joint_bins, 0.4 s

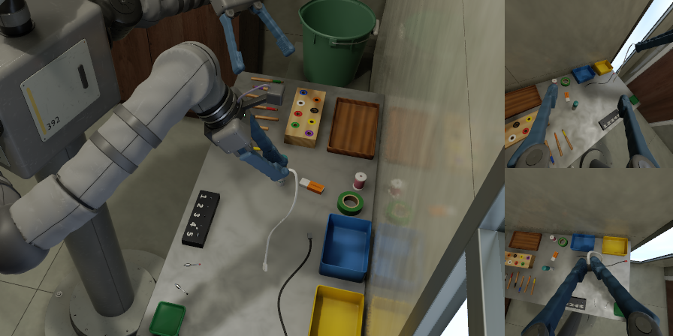R joints 100 21 -67 91 -135 108 1, 612 8 1234, 47 31 -83, 56 -83 0, 7. L joints 49 74 -5 142 -123 99 14, 434 266 1227, 73 -35 -59, -34 -93 13, 124. Camera 870 -531 1916, -33 57 -75, 86 52 2

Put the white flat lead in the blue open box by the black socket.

133 86 124 71 122 108 128 1 128 128 128 128 128 128 128 255
